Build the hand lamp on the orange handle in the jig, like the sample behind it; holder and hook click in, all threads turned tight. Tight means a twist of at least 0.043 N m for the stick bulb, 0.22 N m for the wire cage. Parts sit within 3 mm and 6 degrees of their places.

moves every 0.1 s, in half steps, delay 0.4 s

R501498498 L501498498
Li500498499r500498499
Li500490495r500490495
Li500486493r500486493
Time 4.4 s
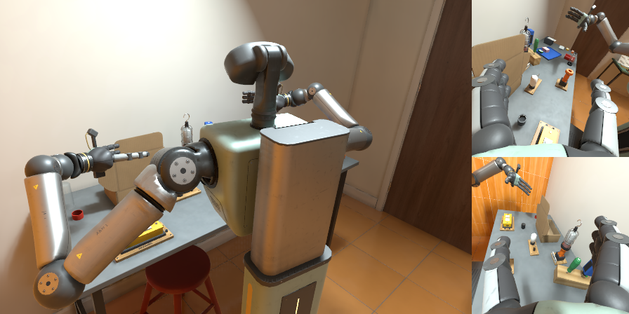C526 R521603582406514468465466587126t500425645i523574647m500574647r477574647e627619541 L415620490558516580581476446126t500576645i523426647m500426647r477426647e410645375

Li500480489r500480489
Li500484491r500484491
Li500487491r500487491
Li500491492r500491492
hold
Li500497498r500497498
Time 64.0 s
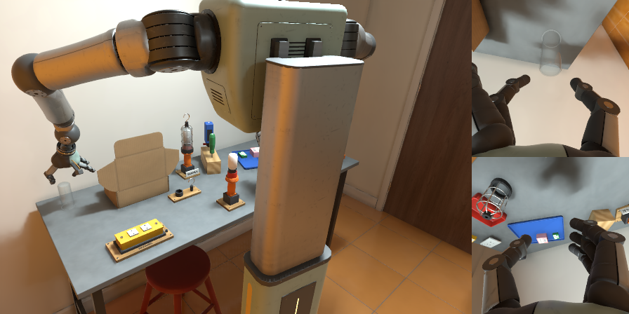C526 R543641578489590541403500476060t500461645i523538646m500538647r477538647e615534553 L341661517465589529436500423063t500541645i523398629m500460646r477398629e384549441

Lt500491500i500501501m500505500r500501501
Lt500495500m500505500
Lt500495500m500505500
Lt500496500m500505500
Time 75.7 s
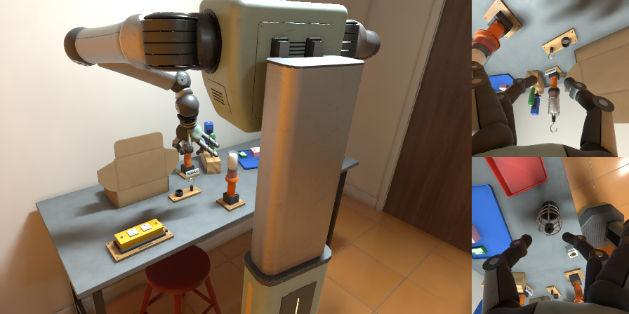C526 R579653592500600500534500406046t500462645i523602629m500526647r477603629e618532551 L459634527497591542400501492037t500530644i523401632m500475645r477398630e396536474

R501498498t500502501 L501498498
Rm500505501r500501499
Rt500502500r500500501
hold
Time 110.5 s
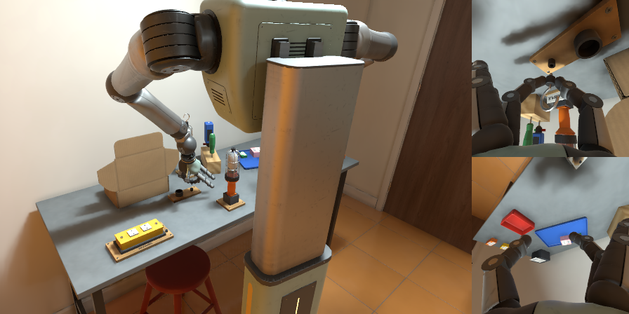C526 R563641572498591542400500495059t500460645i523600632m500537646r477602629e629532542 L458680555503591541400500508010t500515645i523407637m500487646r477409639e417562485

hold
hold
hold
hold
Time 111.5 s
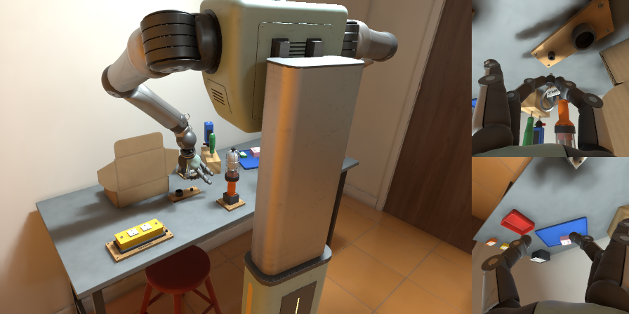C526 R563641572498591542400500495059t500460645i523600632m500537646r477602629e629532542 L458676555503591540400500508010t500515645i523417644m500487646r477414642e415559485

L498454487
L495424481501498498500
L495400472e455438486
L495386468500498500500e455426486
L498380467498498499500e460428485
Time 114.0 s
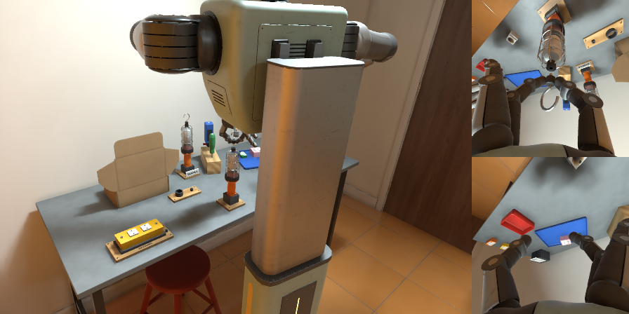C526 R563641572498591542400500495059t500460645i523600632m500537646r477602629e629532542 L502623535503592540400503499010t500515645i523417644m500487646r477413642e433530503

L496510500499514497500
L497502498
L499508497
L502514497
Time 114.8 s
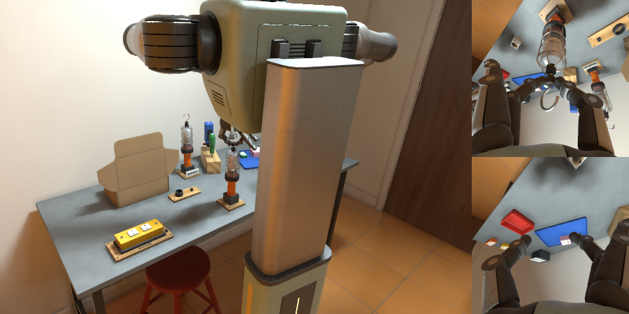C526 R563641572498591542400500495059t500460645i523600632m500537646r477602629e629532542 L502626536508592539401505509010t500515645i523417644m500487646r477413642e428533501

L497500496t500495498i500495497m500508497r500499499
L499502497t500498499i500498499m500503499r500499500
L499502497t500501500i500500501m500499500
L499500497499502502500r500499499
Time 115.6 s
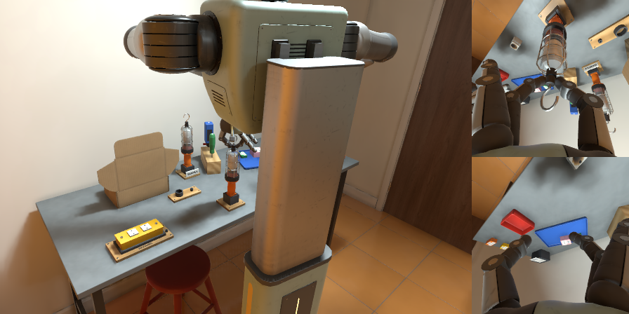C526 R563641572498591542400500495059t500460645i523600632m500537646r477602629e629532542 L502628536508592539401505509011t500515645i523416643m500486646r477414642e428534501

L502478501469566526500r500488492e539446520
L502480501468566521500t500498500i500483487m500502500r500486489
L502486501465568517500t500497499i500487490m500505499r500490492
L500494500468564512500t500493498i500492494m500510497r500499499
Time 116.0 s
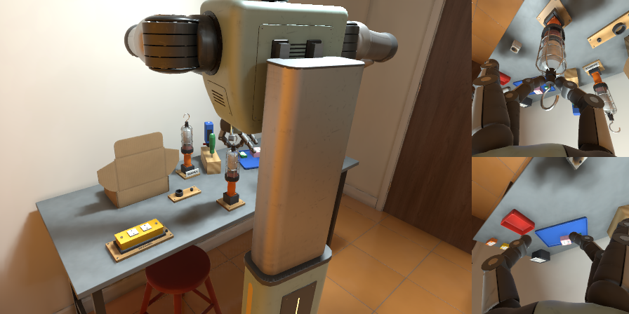C526 R563641572498591542400500495059t500460645i523600632m500537646r477602629e629532542 L502627536507593535402501517015t500517645i523417644m500484647r477413641e430532502

L498496499480540507500t500498500i500495496m500501500r500497498
L498498499494514503500m500501500r500499499
Lt500497499i500500499m500504499r500501501
Lt500501501i500499499m500499501r500499499
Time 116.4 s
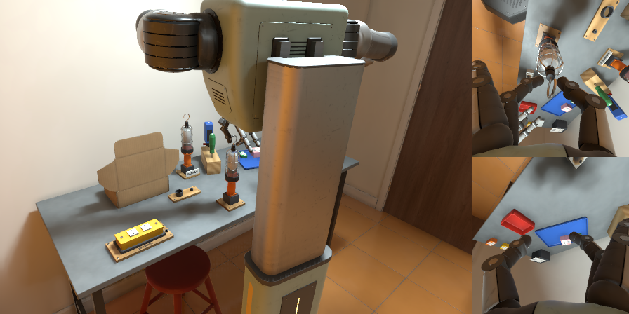C526 R563642572498591542400500495059t500460645i523600632m500537646r477602629e629532543 L503624536502600509423496564018t500519645i523402633m500483646r477400631e439523506

Lt500497499i500501500m500505499r500501500
Lt500499501i500498499m500499502r500498498
Lt500496501m500503501
Lt500497501m500503501
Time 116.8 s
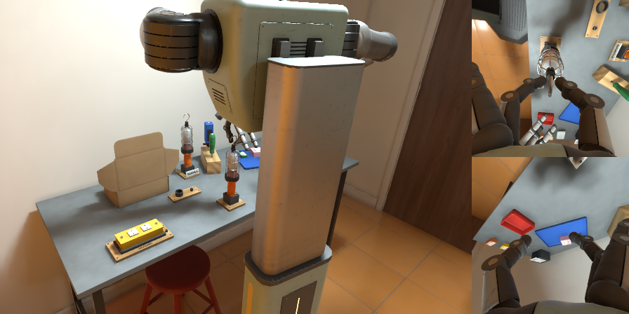C526 R563641572498591542400500495059t500460645i523600632m500537646r477602629e629532543 L503624536500600500436500577011t500516644i523399630m500487646r477399630e443521507

Lt500496500m500505500
Lt500495500m500505500
Lt500495500m500505500
Lt500497500m500501500
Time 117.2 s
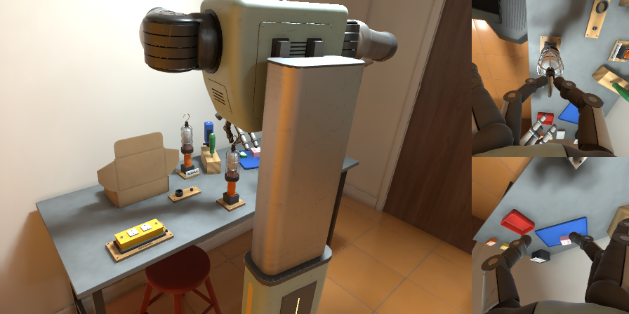C526 R563641572498591542400500495059t500460645i523600632m500537646r477602629e629532543 L503624536500600500436500577007t500514645i523397629m500489647r477398629e443521507

Lt500491495i500502502m500515492r500503503
L501500498t500483490i500505504m500528482r500505504
L501502498t500476485i500506505m500536473r500506505
L500508496t500481488i500506505m500529480r500506505
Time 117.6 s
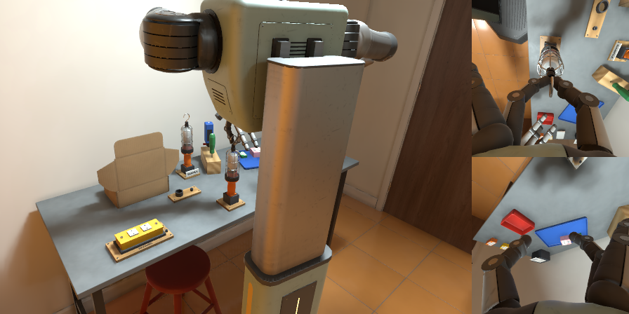C526 R563641572498591542400500495059t500460645i523600632m500537646r477602629e629532543 L503624536500600500436500577000t500510646i523397629m500493648r477397629e443521507

L499514497t500484492i500506505m500525485r500506505
L499518497t500484491i500506505m500526484r500506505
L499522497t500487494i500506504m500522488r500507505
L500528496t500491496i500502501m500517491
L499534497t500495499i500499499m500511496r500501501
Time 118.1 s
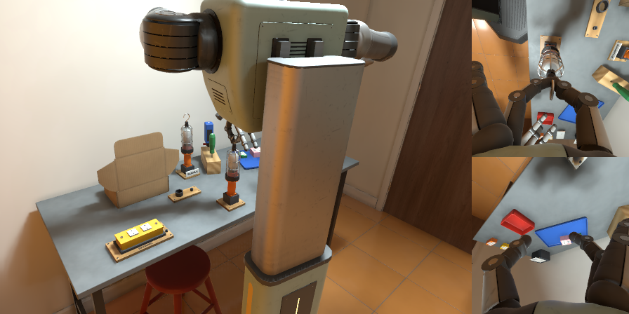C526 R563641572498591542400500495059t500460645i523600632m500537646r477602629e629532543 L503624536500600500436500577000t500507643i523403634m500497644r477403633e443521507

L499532497t500496499i500499499m500510496
L500500500500500500500i500501500r500498499
Lt500498500i500501500m500508498r500496497
Lt500498500i500499499m500506498r500495496
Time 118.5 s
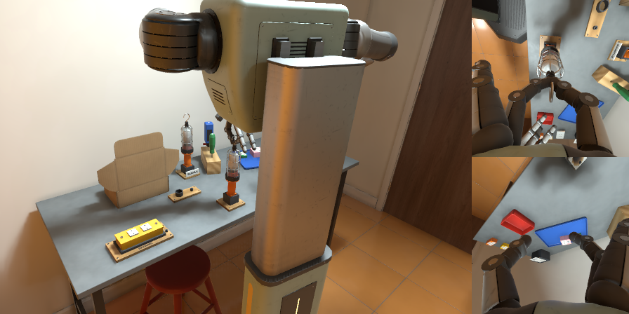C526 R563641572498591542400500495059t500460645i523600632m500537646r477602629e629532543 L503625536500600501436499577000t500506642i523410639m500497644r477410639e443522507

Li500497498r500495496
Li500496498r500495496
L499500497i500497498
Li500497498m500502499
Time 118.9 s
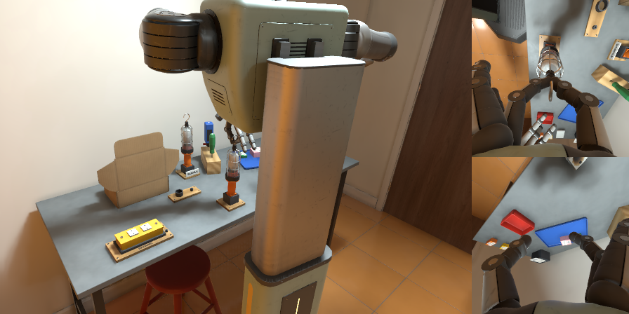C526 R563642572498591542400500495059t500460645i523600632m500537646r477602629e629532543 L503625536500600501436499577000t500507643i523410638m500497644r477408638e443522507

Lt500501500i500496497m500498500r500496497
L503500499498500499500t500503501i500495496m500495502r500495496
Lt500505501m500494502
Li500498498m500494502
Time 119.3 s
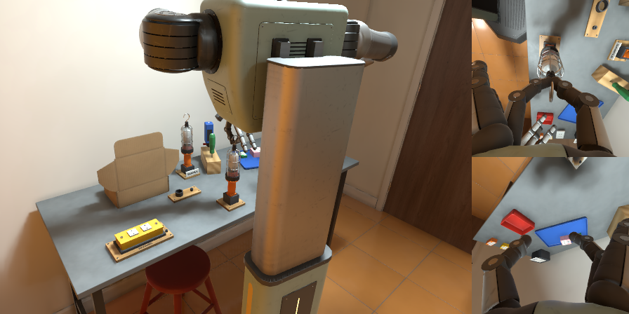C526 R563641572498591542400500495059t500460645i523600632m500537646r477602629e629532542 L503624536500600501436499577000t500508644i523405636m500497645r477405636e443522507

L501500498t500504500m500494501
Lt500504500m500493501
Lt500507500i500498499m500488501r500499499
Lt500510501i500498498m500484502r500498498
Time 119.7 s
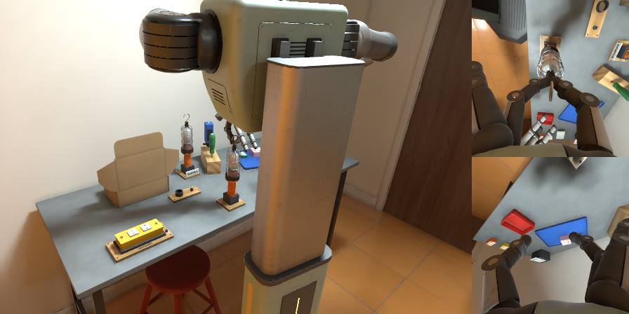C526 R563641572498591542400500495059t500460645i523600632m500537646r477602629e629532543 L503624536500600500436500577000t500510644i523401633m500495645r477401632e443522507

Lt500507501i500498498m500490501
Lm500495500r500497497
Lt500502500
Lm500501500
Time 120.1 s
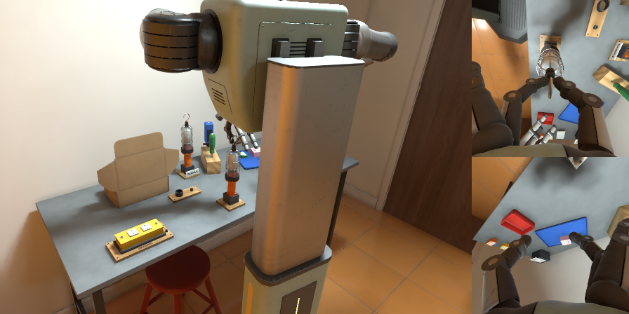C526 R563641572498591542400500495059t500460645i523600632m500537646r477602629e629532542 L503625536500600500436500577008t500515644i523400631m500488646r477400631e443522507

Lr500496497
Li500499500
hold
L499498497500502500500r500499499
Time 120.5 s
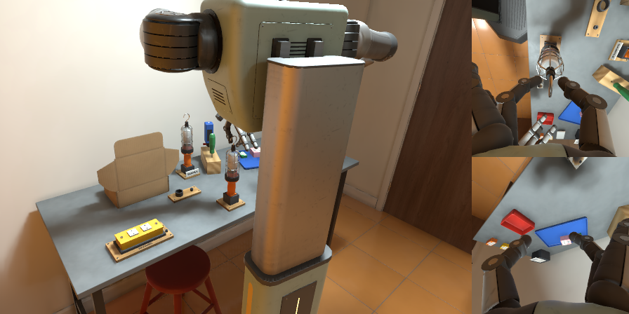C526 R563641572498591542400500495059t500460645i523600632m500537646r477602629e629532543 L503625536500600500436500577024t500521645i523398629m500479646r477400632e443522507

hold
L497500496500500500500
L497510494
L496518491t500498500m500502500
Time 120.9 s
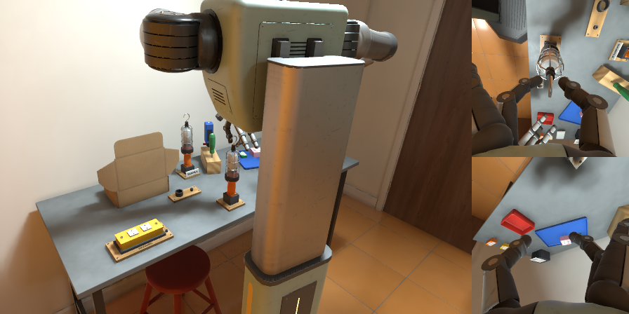C526 R563641572498591542400500495059t500460645i523600632m500537646r477602629e629532543 L503625536500600500436500577024t500522645i523397629m500480647r477397629e443522507

L497512494t500495500m500505500
hold
Lt500495500m500505500
L500500496500498500500t500495500m500505500
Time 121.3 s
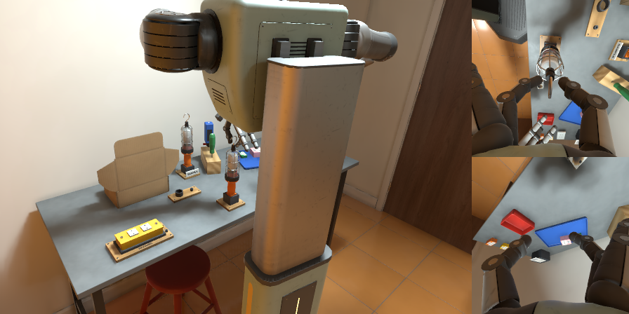C526 R563641572498591542400500495059t500460645i523600632m500537646r477602629e629532543 L503626536500600500436500577024t500522645i523397629m500480647r477397629e443523507

Lt500495500m500505500
L499498497500502500500t500495500m500505500
Lt500498499m500504499r500501501
L499498497t500495497i500503503m500509496r500504503
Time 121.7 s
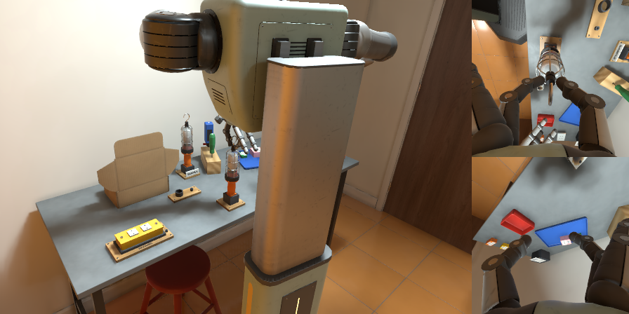C526 R563641572498591542400500495059t500460645i523600632m500537646r477602629e629532543 L502627536500600500436500577016t500518645i523397629m500484647r477397629e443524507

L499494497500498500500t500492496i500506505m500513494r500506505
L499492497i500506505m500513494r500506505
Lt500491497i500506505r500506505
L500494496i500506505m500513495r500506505
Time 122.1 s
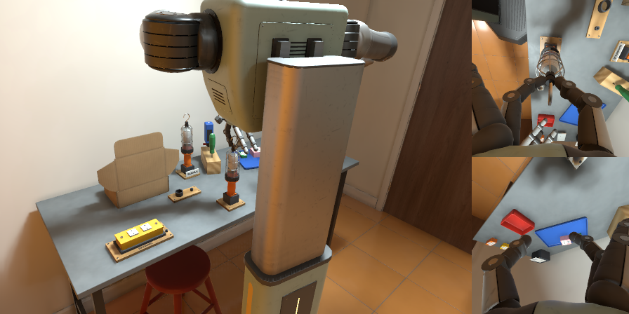C526 R563641572498591542400500495059t500460645i523600632m500537646r477602629e629532543 L502627536500600500436500577011t500515646i523397629m500486647r477397629e443524507

Li500506505r500507505
Li500507505r500507504
L499498497t500494497i500503502m500509496r500503502
L499500497t500498499i500498499m500503499r500498498
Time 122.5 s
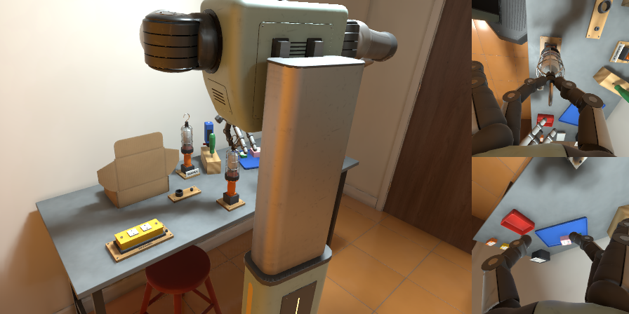C526 R563641572498591542400500495059t500460645i523600632m500537646r477602629e629532542 L502627536500600499436500577009t500515645i523403634m500488646r477403634e443523507

L499502497t500501500i500495497m500499500r500495497
hold
L499498497501502498500t500501500m500499500
L499498497501500498500t500501500
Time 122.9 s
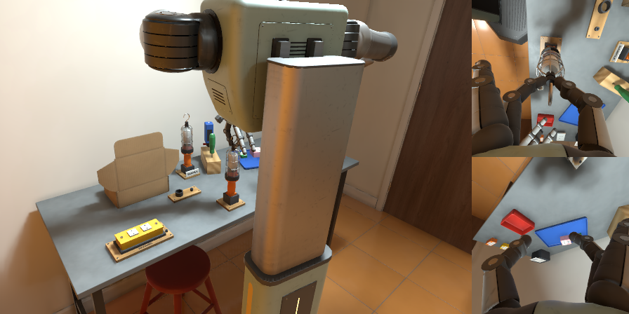C526 R563641572498591542400500495059t500460645i523600632m500537646r477602629e629532542 L503627536500600499436500577009t500515645i523410639m500487647r477411639e443523507

Lt500504500m500497500
L500500496t500508500i500497497m500493500r500497498
L500496496t500501500i500496497m500499500r500496497
L499480497t500503500i500494496m500497500r500495495
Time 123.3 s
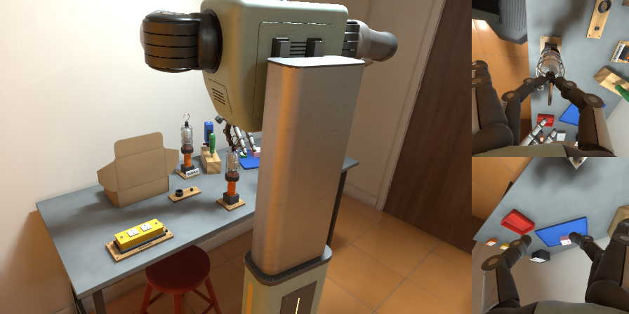C526 R563641572498591542400500495059t500460645i523600632m500537646r477602629e629532543 L503627536500600500436501577013t500516645i523406636m500486647r477406636e443524507

L499460497t500504500i500495496m500496500r500495496
L497442496t500508500i500497497m500491500e499454497
L496428491t500511500i500498498m500489500r500495495e501428494
L489426471t500512500i500497497m500488500e485432487
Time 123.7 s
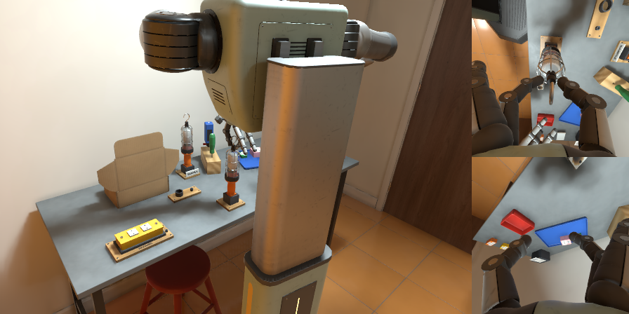C526 R563641572498591542400500495059t500460645i523600632m500537646r477602629e629532543 L503627536501600500436501577022t500521645i523404634m500481647r477403634e443524507

L479436447t500513500m500488500r500496497e471436479
L470452423m500490499e465438473
L464464409e454460472
L464474404r500498498e451480473
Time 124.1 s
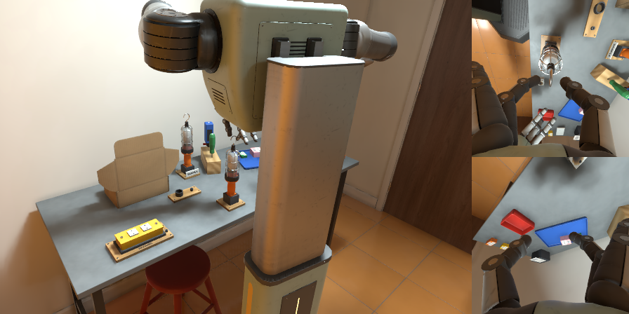C526 R563641572498591542400500495059t500460645i523600632m500537646r477602629e629532543 L502615535501600500436500577033t500526645i523401632m500475647r477400632e442513506

L468480413
L476486436
L485490457
L494496478
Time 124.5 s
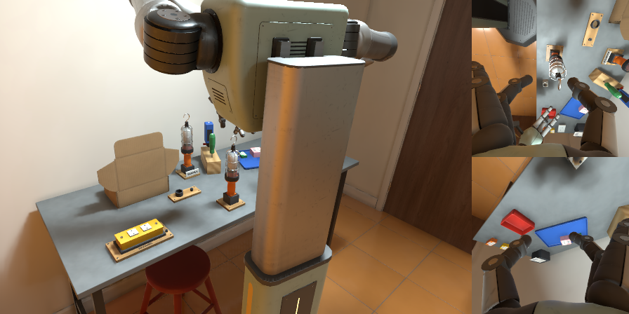C526 R563641572498591542400500495059t500460645i523600632m500537646r477602629e629532543 L497604520500600500436500577056t500538645i523401632m500463647r477398630e433501500

hold
hold
hold
L497500496
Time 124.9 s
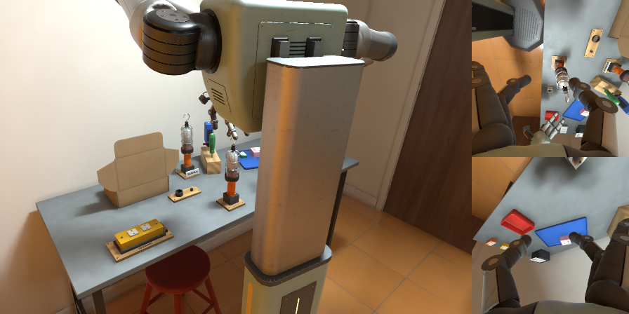C526 R563641572498591542400500495059t500460645i523600632m500537646r477602629e629532542 L491601506501600500436500577059t500539645i523401632m500462646r477397629e425499496

hold
hold
hold
hold
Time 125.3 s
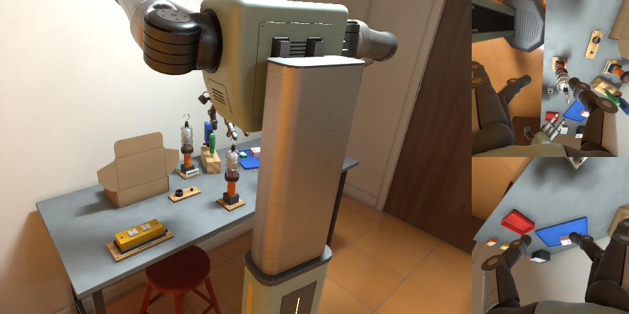C526 R563641572498591542400500495059t500460645i523600632m500537646r477602629e629532542 L491601506500600500436500577059t500539645i523401632m500462646r477397629e425499495

hold
hold
hold
hold
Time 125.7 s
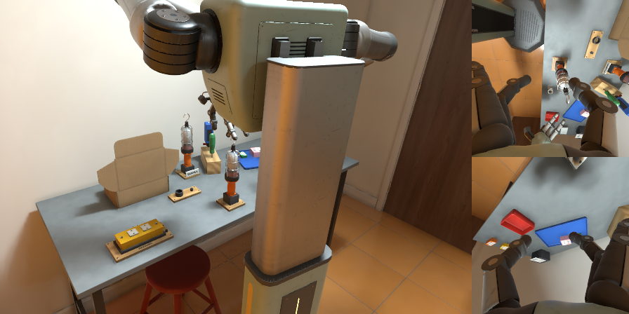C526 R563641572498591542400500495059t500460645i523600632m500537646r477602629e629532543 L491601505500600500436500577059t500539645i523401632m500462646r477397629e425499495

hold
hold
hold
hold
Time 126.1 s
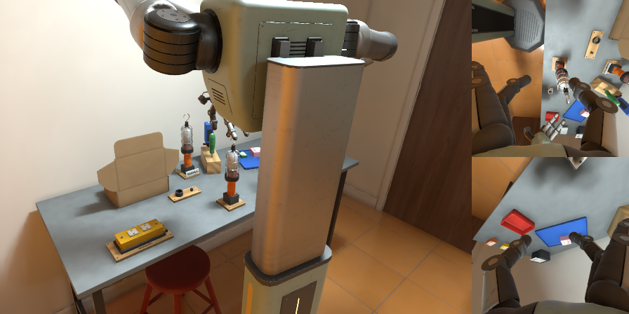C526 R563641572498591542400500495059t500460645i523600632m500537646r477602629e629532543 L491601505500600500436500577059t500539645i523401632m500462646r477397629e425499495

done
